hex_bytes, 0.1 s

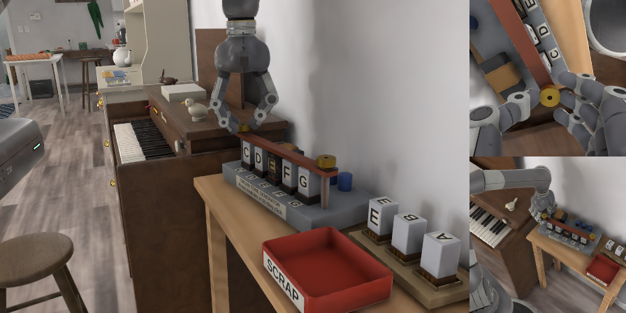R 13 196 830, 0 100 0, -100 0 3, 26, tips 0 -23 175, 30 22 177, 0 27 178, -30 21 177. Camera 1130, -1 32 95, 100 4 0

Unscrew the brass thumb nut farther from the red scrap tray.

7F180080D7FE802587ED28008118008008008008008008008007F27FD
